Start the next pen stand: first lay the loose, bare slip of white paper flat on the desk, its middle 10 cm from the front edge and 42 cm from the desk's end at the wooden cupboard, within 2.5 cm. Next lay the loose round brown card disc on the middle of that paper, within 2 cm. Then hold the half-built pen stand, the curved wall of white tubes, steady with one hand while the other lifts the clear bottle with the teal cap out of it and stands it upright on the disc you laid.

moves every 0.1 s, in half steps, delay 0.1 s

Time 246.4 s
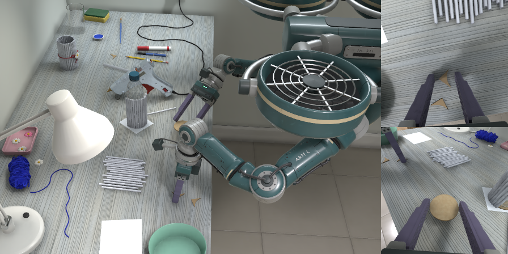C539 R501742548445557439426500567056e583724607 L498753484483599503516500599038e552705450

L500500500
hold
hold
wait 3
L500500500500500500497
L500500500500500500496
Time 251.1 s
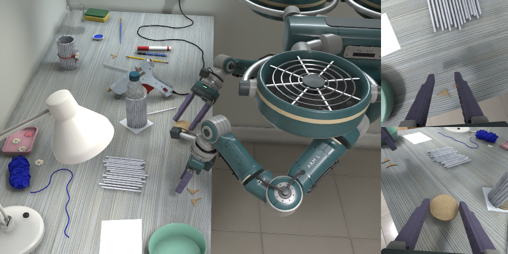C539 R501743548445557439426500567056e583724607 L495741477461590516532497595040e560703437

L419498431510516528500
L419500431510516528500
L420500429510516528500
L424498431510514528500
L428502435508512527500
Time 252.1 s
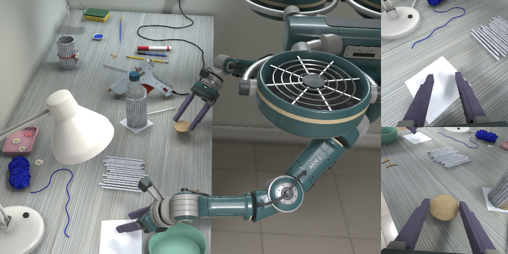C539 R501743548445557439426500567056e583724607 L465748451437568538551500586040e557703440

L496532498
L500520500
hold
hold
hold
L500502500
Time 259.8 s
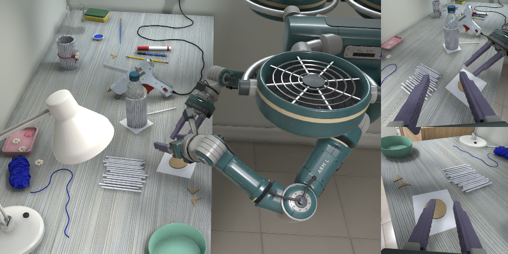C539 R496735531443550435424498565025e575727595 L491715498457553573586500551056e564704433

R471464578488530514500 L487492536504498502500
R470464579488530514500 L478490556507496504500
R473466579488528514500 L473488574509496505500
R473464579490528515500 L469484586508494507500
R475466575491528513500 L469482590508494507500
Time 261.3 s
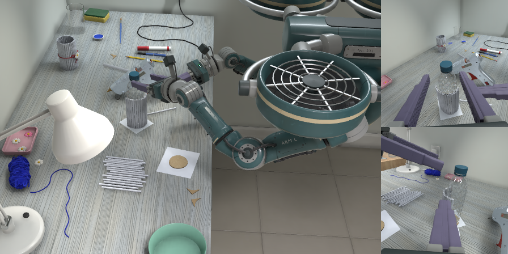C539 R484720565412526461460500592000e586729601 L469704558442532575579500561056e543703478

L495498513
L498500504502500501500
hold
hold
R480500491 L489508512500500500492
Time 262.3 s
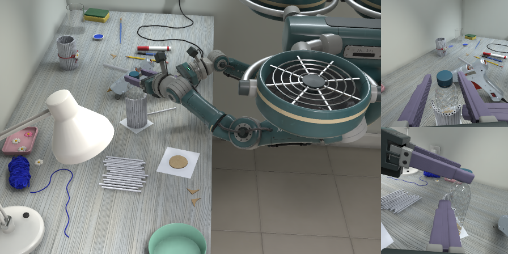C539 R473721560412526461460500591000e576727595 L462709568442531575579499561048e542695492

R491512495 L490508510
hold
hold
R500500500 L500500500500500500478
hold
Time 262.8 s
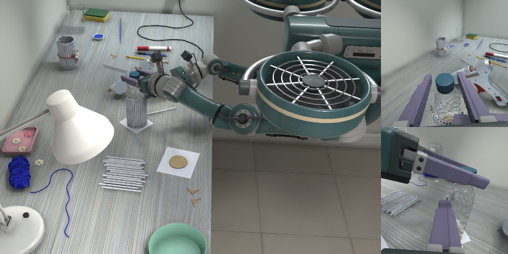C539 R471723560412526461460500592000e575727595 L460710569441530575579500562048e543693495

hold
hold
hold
hold
hold
hold
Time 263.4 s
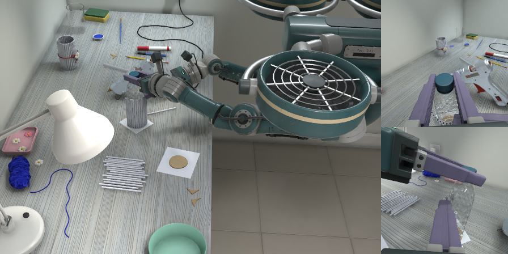C539 R471723560412526461460500592000e575727595 L460710569441530575579500562030e543693495

hold
L500500500500500500495
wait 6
R500500500500498500500
R500502500
R500504500
hold
R501504498
R500504500
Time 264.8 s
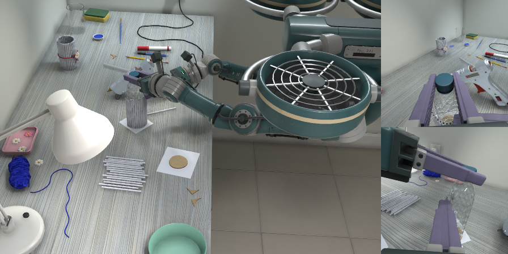C539 R471723560412525460459500591000e575727595 L460710569441530575579500562030e543693495

hold
hold
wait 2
L500480500
L500458500
L500434500
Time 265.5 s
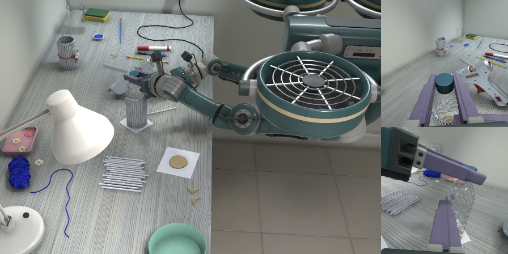C539 R471723560412525460459500591000e575727595 L460706569441530575579500562030e542692494

L500414500
L500402500
L504398497498500499500
L510402490
L516412479
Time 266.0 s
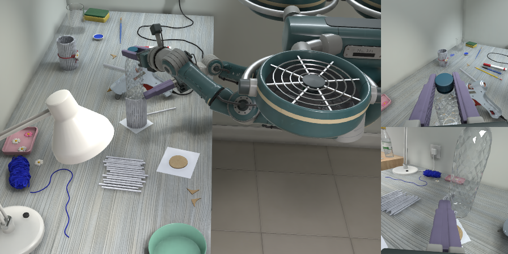C539 R471723560412525460459500591000e575727595 L461680568441531574578500562030e540678493

L527448463
L537482450e489540432
L543506442501500498500e495556431
L550518434501498498500
L557532426
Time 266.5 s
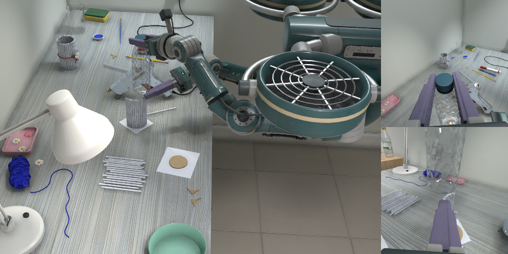C539 R471723560412525460459500591000e575727595 L470674557440531574578500563030e538687476

L557548426500500500500
L554556427
L553560429
L552560430499500497500
L551558432
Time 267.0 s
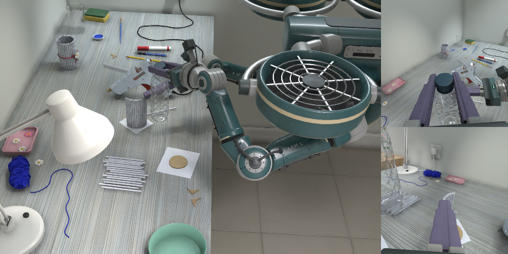C539 R471723560412525460459500591000e575727595 L484687536439531573577500564030e548703454

L548556437500500500500
L538554452500500500500
L527550467
L516548479
L510546485
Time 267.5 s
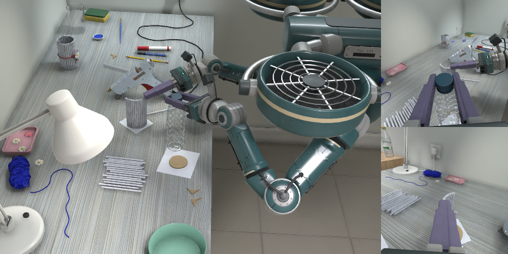C539 R471723560412525460459500591000e575727595 L495702523439531573577500564030e562710441

L507540492
L502532496
L500518500
L500506500
hold
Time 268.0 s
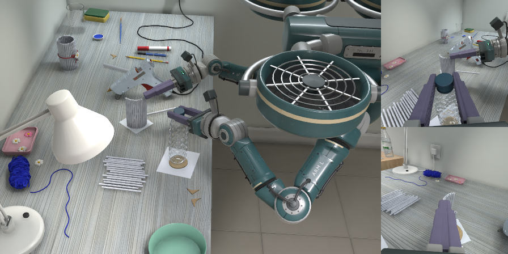C539 R471723560412525460459500591000e575727595 L495709522439531573577500564030e565712439

hold
L501504498
L501508498
L501508498
L501508498500500500522
hold
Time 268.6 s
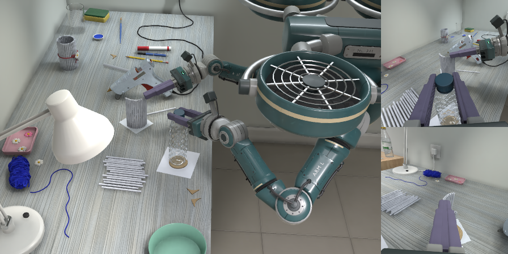C539 R471723560412525460459500591000e575727595 L495710521439531573577500564030e566713439

hold
hold
hold
hold
R503502499501500498540 L504498497
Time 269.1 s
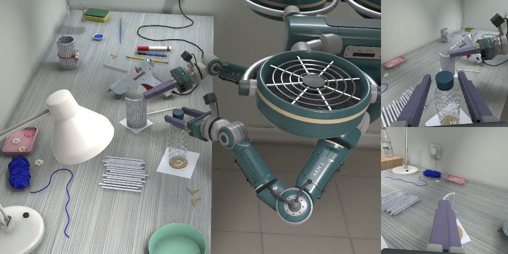C539 R471723560412525460459500591000e575727595 L495710521439531573577500564052e566713439

R508488502502500496540 L513492484
R513474505502500496540 L526486469500500500528
R517472507503498495540 L536474456
R520480509504496493540 L540464451
R524486511502494492540 L534462459
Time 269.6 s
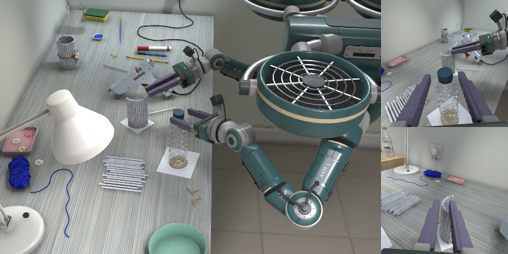C539 R474719561413529460458499591026e575726598 L502706514439531573576500564052e573707430

R526488510503494490540 L524464472
R528490511506494489540 L516470484
R526490510505494491500 L510480490
R524490511505496491500 L506490494
R520492509504496493500
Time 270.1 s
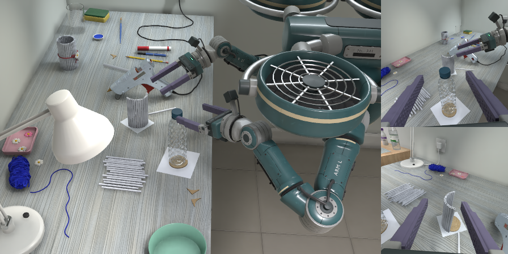C539 R482715564418539457453500588076e576723604 L507698508439531573577500564080e577700424

R515494506503496495500
R510496503
hold
hold
hold
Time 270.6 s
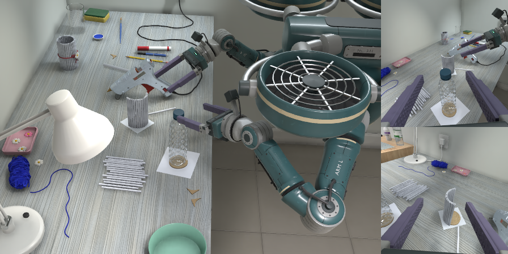C539 R485714565420541456452500588080e576721606 L507698508439531573577500564080e577700424

hold
hold
hold
hold
hold
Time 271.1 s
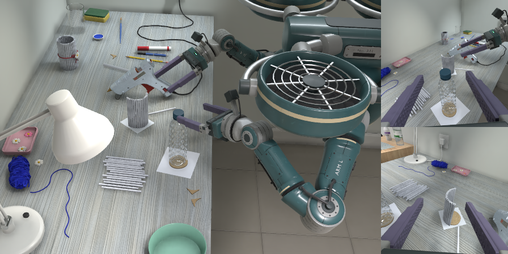C539 R485714565420541456452500588080e576721606 L507698508439531573577500564080e577700424

hold
hold
hold
hold
hold
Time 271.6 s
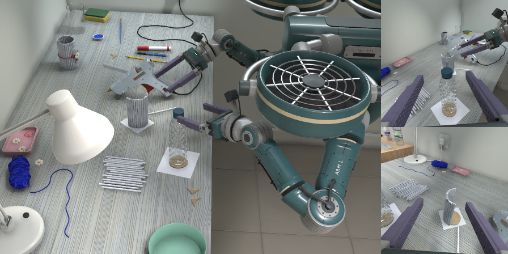C539 R485714565420541456452500588080e576721606 L507698508439531573577500564080e577700424

hold
hold
hold
hold
hold
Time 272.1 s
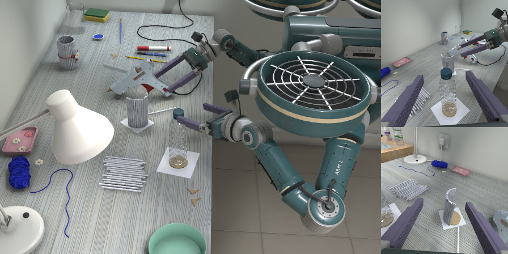C539 R485714565420541456452500588080e576721606 L507698508439531573577500564080e577700424

done
